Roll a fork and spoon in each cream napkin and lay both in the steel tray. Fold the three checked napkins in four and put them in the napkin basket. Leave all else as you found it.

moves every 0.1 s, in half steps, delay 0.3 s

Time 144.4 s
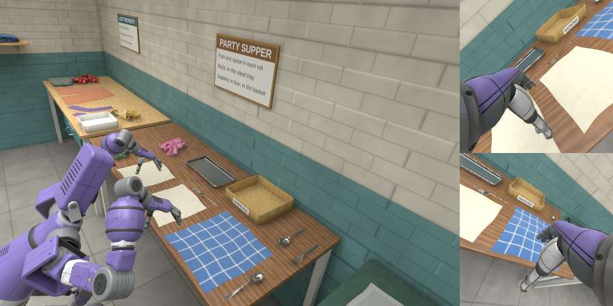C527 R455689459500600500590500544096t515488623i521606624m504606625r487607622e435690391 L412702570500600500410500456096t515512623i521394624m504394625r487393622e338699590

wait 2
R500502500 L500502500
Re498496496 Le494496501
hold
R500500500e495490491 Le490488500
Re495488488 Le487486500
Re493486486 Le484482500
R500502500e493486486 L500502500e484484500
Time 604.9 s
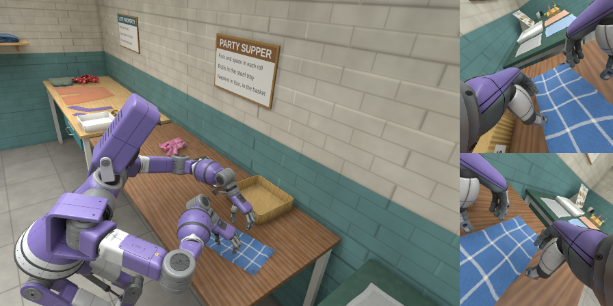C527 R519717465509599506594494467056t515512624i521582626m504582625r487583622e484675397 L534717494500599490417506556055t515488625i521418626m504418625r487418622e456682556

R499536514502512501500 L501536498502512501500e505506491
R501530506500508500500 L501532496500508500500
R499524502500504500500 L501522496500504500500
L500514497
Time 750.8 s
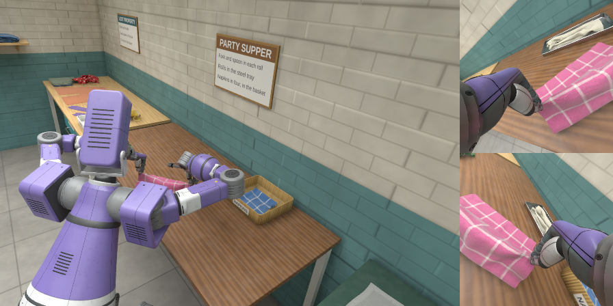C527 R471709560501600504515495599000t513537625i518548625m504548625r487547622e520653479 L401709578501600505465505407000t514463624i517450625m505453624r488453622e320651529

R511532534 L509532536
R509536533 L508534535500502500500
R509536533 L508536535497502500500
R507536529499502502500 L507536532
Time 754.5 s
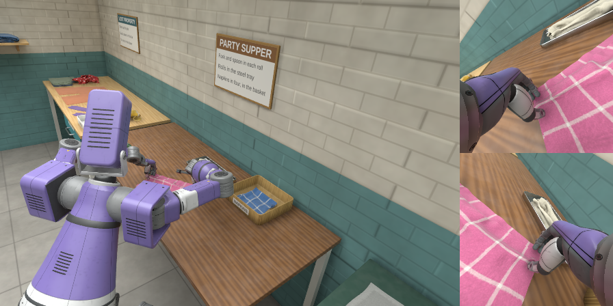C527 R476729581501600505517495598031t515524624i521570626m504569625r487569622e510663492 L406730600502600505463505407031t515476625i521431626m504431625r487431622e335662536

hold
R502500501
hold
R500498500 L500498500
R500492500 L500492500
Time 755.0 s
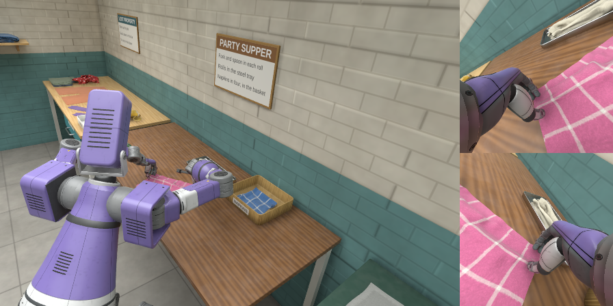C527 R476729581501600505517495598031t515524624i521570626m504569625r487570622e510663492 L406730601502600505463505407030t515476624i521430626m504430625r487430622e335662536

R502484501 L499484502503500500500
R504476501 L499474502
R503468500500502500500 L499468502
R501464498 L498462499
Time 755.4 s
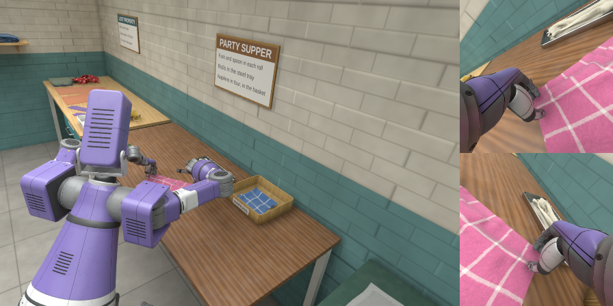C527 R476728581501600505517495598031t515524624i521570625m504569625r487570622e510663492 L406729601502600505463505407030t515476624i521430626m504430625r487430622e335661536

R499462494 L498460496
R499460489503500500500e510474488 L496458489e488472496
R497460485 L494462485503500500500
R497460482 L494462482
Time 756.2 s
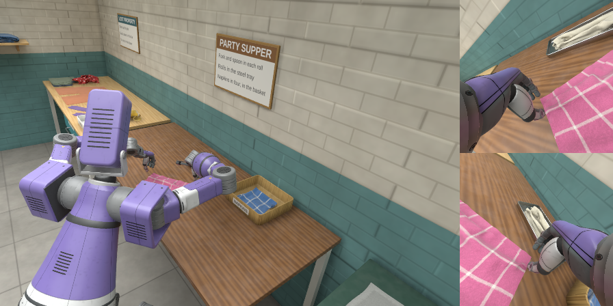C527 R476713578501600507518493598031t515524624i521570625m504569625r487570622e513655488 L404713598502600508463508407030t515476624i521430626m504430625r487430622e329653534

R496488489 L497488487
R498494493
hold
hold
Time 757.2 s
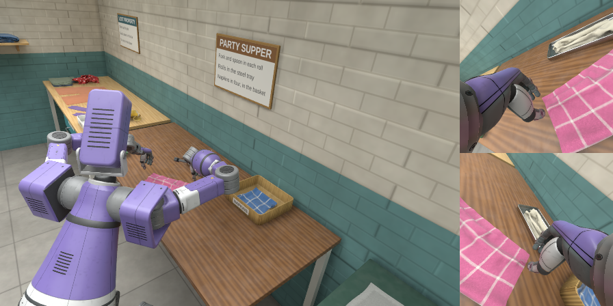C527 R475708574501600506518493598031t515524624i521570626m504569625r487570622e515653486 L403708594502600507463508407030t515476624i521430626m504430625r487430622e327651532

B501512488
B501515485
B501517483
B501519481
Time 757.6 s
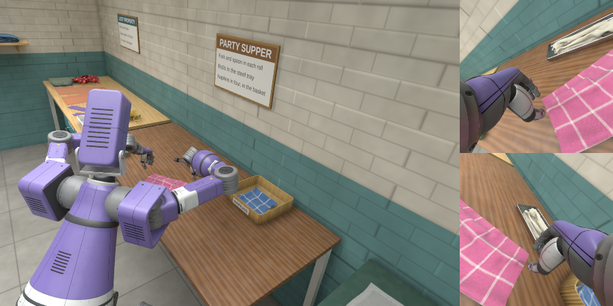C527 R475708573502600507520493598031t515524624i521570625m504569625r487570622e513653484 L404708594502600507461508408030t515476624i521430626m504430625r487430622e326651535

B501522478
B501524475
B501526473
B501528471
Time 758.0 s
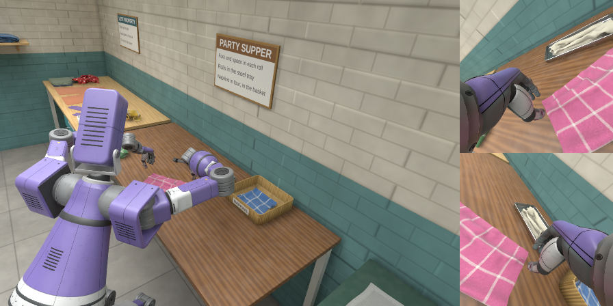C527 R475708571502600507525493597031t515524624i521570626m504569625r487570622e508653480 L406708596502600507456508410030t515476624i521430626m504430625r487430622e324651542

B501530469
B502531468
B502534465
B502535464
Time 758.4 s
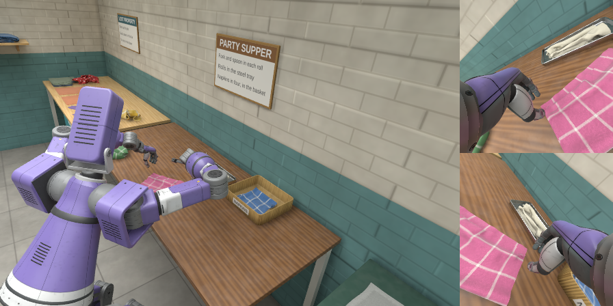C527 R476708568503600507532493594031t515524624i521570626m504569625r487570622e501653475 L408708599503600507449507414030t515476624i521430626m504430625r487430622e323651551

B502537462
B502538461
R500500500 B502539460
B502539460
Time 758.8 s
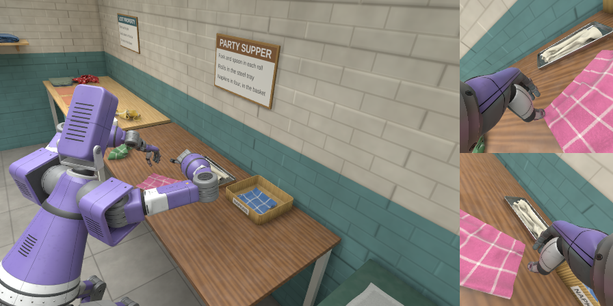C527 R476708564504600506542493591031t515524624i521570626m504569625r487570622e491653469 L412708602504600507441507420030t515476624i521430626m504430625r487430622e322651564

B503540459
B503540458
B503541458
B502541457
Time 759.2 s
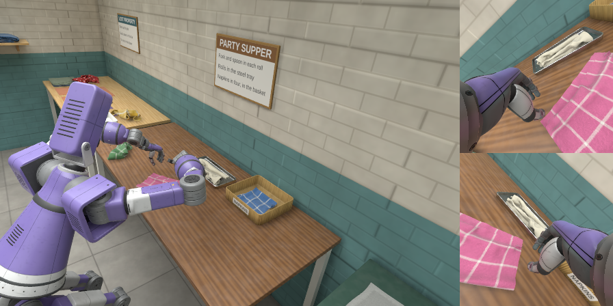C527 R475708560504600506552493585031t515524624i521570626m504569625r487570622e479653463 L416708605504600506432507427030t515476624i521430626m504430625r487430622e323651578

B502542457
B503542457
B503541458
B503541458
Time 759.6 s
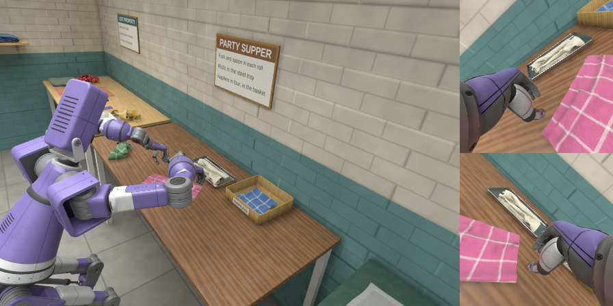C527 R475708555505600505562493578031t515524624i521570626m504569625r487570622e466653459 L422708607505600506423507436030t515476624i521430626m504430625r487430622e325651592

B502539459
B502539460
B502538460
B502537462
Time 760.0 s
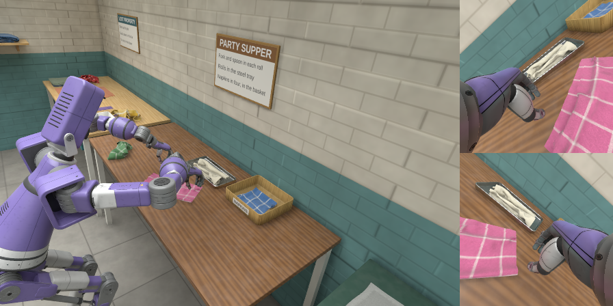C527 R473708552506600505571493570031t515524624i521570625m504569625r487570622e453653456 L427708610506600505416507446030t515476624i521430626m504430625r487430622e330651606

B502535464
B502535465
B502533466
B502531468
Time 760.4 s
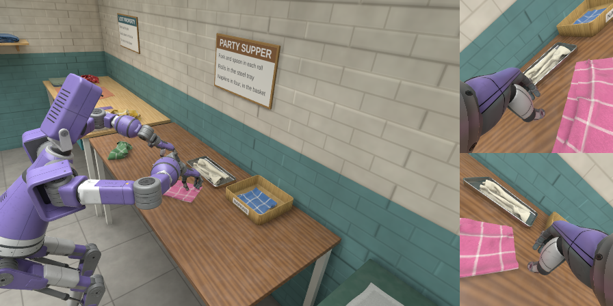C527 R471708548506600504579493561031t515524624i521570626m504569625r487570622e441653455 L432708610506600504410507456030t515476624i521430626m504430625r487430622e335651618

B501529470
B501527472
B501525474
B501522477
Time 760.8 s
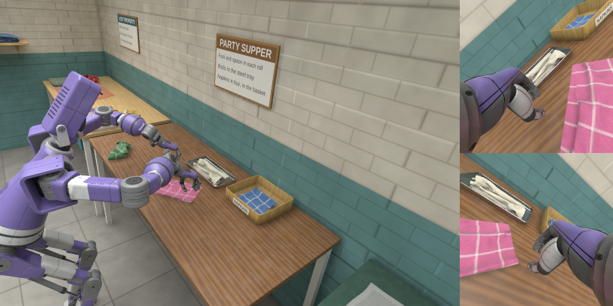C527 R470708545507600503585493553031t515524624i521570626m504569625r487570622e431653456 L437708611507600503407507465030t515476624i521430626m504430625r487430622e340651628

B501520479
B501518482
B501516484
B500513487
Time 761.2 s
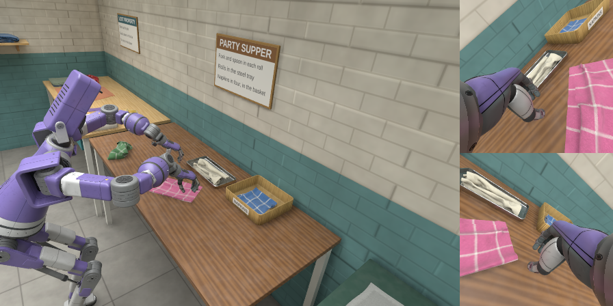C527 R468708542507600503588493546031t515524624i521570626m504569625r487570622e423653457 L440708611507600503404507472030t515476624i521430626m504430625r487430622e345651634

B500510489
B500508492
B500505494
hold
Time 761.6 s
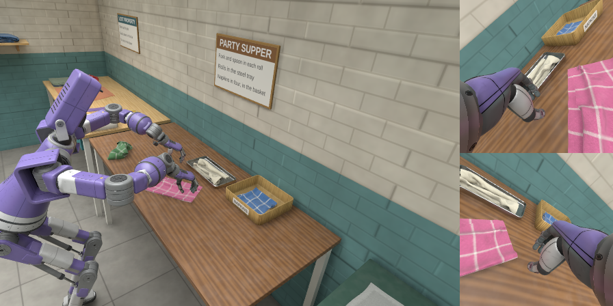C527 R467708541507600502590493543031t515524624i521570625m504569625r487570622e419653457 L442708611507600503403507477030t515476624i521430626m504430625r487430622e348651638

hold
hold
hold
hold
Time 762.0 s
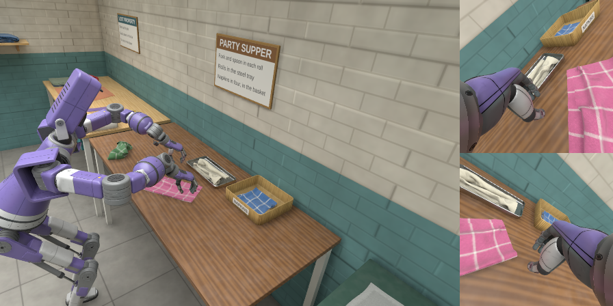C527 R467708541507600502591493541031t515524624i521570626m504569625r487570622e418653457 L443708611507600503403508478030t515476624i521430626m504430625r487430622e349651639

R491500505500504500500t500496500i500504500m500504500r500504500 L501500498500504500500t500504500i500496500m500496500r500496500
R481500510502508501500t500490500i500509500m500510500r500510500 L505500494497508500500t500509500i500491500m500491500r500490500
R469502519503510503500t500487500i500513500m500513500r500512500 L505502491497510500500t500513500i500487500m500487500r500488500
R461504522503512503500r500509500 L506504487497514500500r500490499
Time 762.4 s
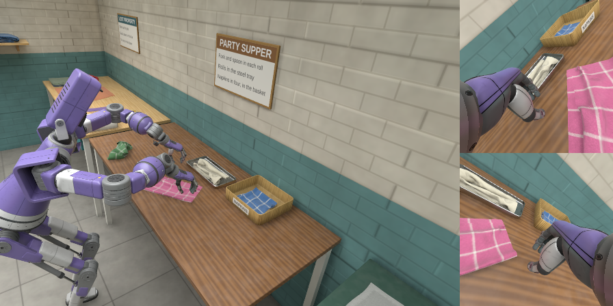C527 R467708541507600502591493541031t515524624i521570626m504570625r487570622e418653458 L443708611507600503403508478031t515476624i521430626m504430625r487430622e349651639

R457506524503516503500 L506506487496516502500
R453508529503518503500 L505508484494518501500
R455512530503518503500 L503512484494520501500
R455514533503518503500e508500538 L501514483494520501500
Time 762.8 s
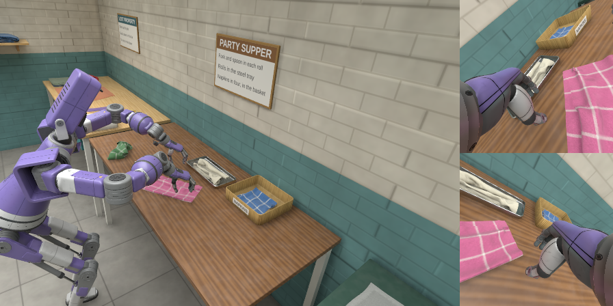C527 R460709544506600504594493533056t515511624i521583626m504583625r487583622e419654461 L444709608507600500401507487056t515488624i521417626m504417625r487417622e349652639

R459512531504518501500 L501514483494518501500
R458512533504518501500 L500514482494518501500
R458516535505520504500 L496518479496518502500
R456518539505524504500 L493516477496520502500
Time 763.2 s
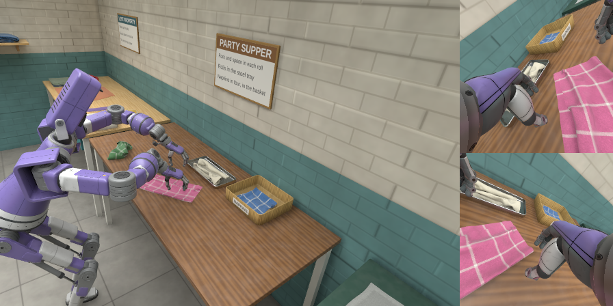C527 R450711551505600506598494520058t515511624i521583626m504583625r487583622e420654469 L445711605506600495400506500058t515489624i521417626m504417625r487416621e350654639

R457522540504526501500 L489520473495520503500
R458524538504526501500e501516565 L486524473495520503500
R465528533504524501500e499516558 L489528476496520502500
R474530525504524501500 L491530480496520502500
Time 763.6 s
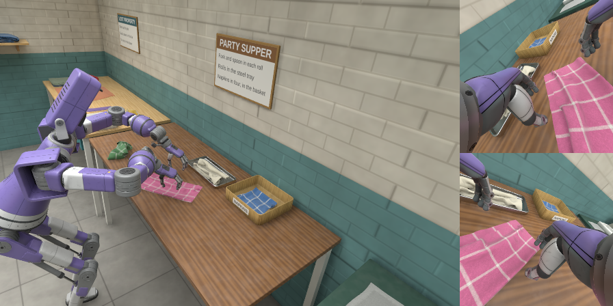C527 R441714559504600509600495504058t515511624i521583626m504583625r487583622e421658480 L443714600504600492401505514058t515489624i521417626m504416625r487416621e350657638

R483534517503518503500 L497532485496516502500e507514495
R492534509502512501500 L500534490497510503500
R496532505502506501500 L502532494499506502500
R500524503502504501500 L503524497
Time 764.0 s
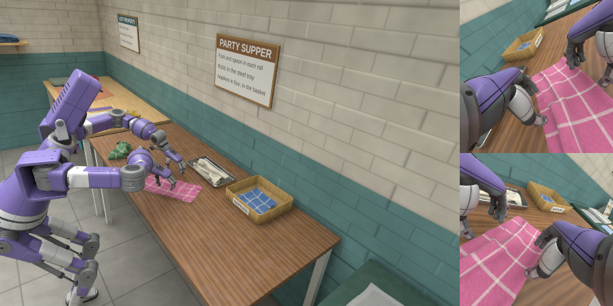C527 R435720565505599511599496486058t515511624i521584626m504583625r487583622e421662490 L441720595500599488404504528058t515489624i521417626m504416625r487416621e351660638

R500512503 L501514498500502500500
R500504500 L500504500
hold
hold
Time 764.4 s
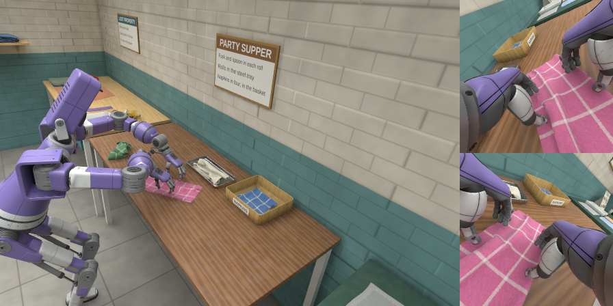C527 R434726566505599512598497482058t515511624i521584626m504583625r487583622e420665492 L441726594499599487405503531058t515489624i521417626m504416625r487416621e353663637

R500506500 L500506500
R500510500 L501512498
R500514500 L501514498
R500514500 L501514498
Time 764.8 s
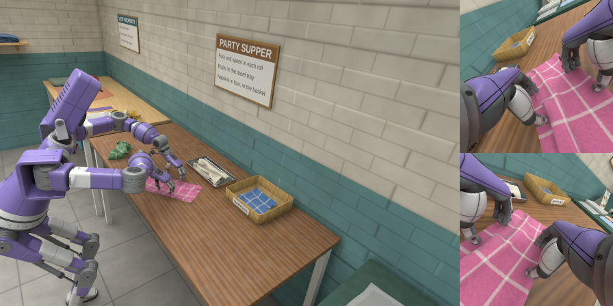C527 R434726566505599512598497482058t515511624i521584626m504583625r487583622e420666492 L441726594499599487405503532058t515489624i521417626m504416625r487416621e353663637

R499514502 L500514500
R499514502 L500512500
R498510499499500502500 L500508500
hold
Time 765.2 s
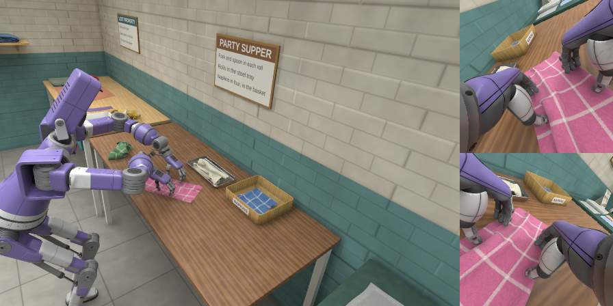C527 R434729566505599512598497482058t515511624i521584626m504583625r487584622e420667492 L442729594499599487405503532058t515489624i521417626m504416625r487416621e353665636

R500500500
hold
hold
R500502500 L500502500
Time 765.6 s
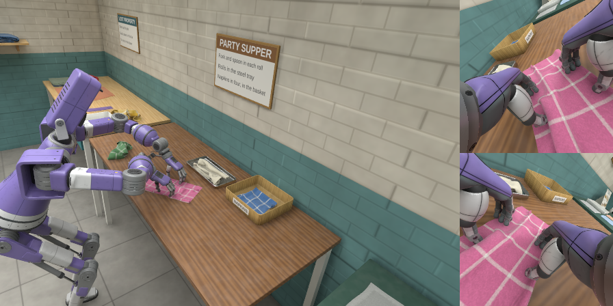C527 R434731566504599511598498482058t515511624i521584626m504583625r487584622e420668493 L442731594499599488405503532058t515489624i521417626m504416625r487416621e353665636

R500506500 L498506499
R502508501 L500508497
R502510501 L501508498
L500510500
R500510500
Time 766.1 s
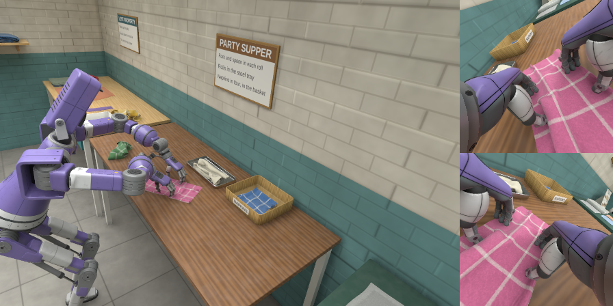C527 R434731566505599511598498482058t515510624i521584626m504583625r487584622e420668493 L441731593499599488405503532058t514489624i521417626m504416625r487416621e353666636

Rm500501501
hold
Rt500504501i500497500m500498501r500497500 Lt501495501i500502500m500503500r500503500
Rt500506501i500495500m500495501r500495500 Lt501493501i500505500m500505500r500505500
Rm500495500r500495500 Lt501494500m500505500r500505500
R500510500t500504500i500495500m500495500r500495500 Lt501495500i500505500m500505500r500505500
Ri500495500m500495500r500495500 Li500505500m500505500r500505500
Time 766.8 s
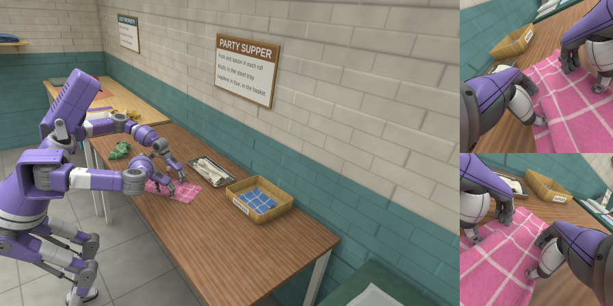C527 R434731566505599512598498482056t515511625i521581626m504582625r487581622e420669493 L441731593498599488405502532055t514489625i521419626m504419625r487419621e354666636

Rt501504500i500495500m500495500r500495500 L500508500t500495500i500506500m500505500r500505500
R501508498t500505500i500494500m500495500r500494500 Li500506500m500505500r500505500
Ri500494500m500495500r500494500 Li500506500m500505500r500504500
Rt500505500i500494500m500495500r500494500 L502510501t500495500i500506500m500505500r500504500
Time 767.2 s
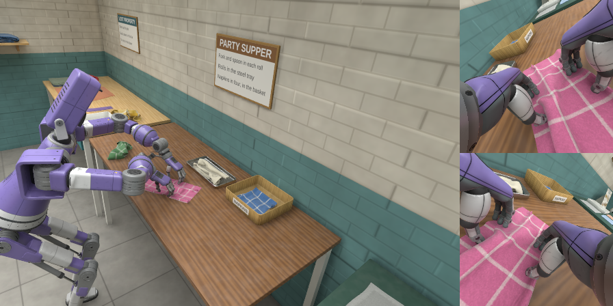C527 R434731567504599512598498482048t515512625i521575626m504576625r487575622e420669493 L441731593498599488405502532046t515487625i521426626m504425625r487425621e354665636

Rt500506500i500494500m500495501r500494500 Lt500495500i500506500m500505500r500504500
Ri500494500m500496501r500494500 Lt500494500i500506500m500505500r500504500
R503510500t500507500i500494500m500495500r500494500 Lt500494500i500506500m500505500r500504500
Rt500507500i500494500m500495500r500494500 Lt500493500i500506500m500505500r500504500
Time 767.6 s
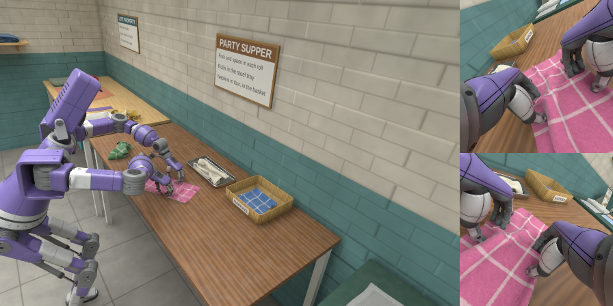C527 R434731566504599512598498482039t515515625i521567626m504570625r487567622e420669493 L442731593498599488405503532037t515485625i521433626m504431625r488430621e354666636

R500510500t500508500i500494500m500495500r500494499 Lt500493500i500506500m500505500r500504500
Rt500509499i500494500m500495500r500494499 Lt500493500i500507500m500505500r500504500
Rt500509499i500494500m500495500r500494500 L500510500t500492500i500507500m500505500r500504500
R501508498t500508499i500493499m500495500r500495500 Lt500492499i500507499m500505500r500504500
